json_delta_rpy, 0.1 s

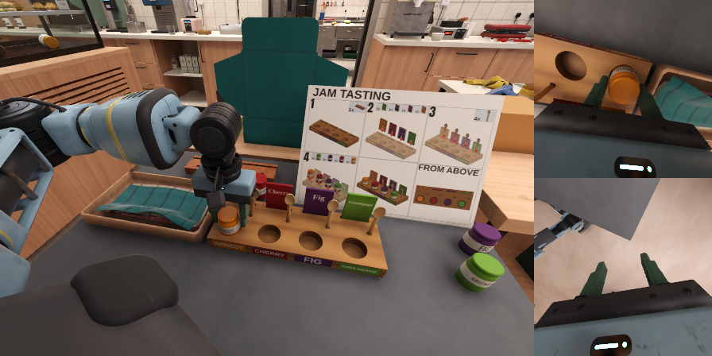R 358 -330 164, 1 0 -100, 91 -41 1, 60. L 413 326 54, -1 1 -100, -48 87 1, 52. Base. Head 40 38. Camera 216 55 418, 60 51 -62, 64 -77 0

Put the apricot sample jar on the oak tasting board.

{"left": {"position": {"x": 0.0, "y": 0.0, "z": 0.7}, "grip": 0.55}}
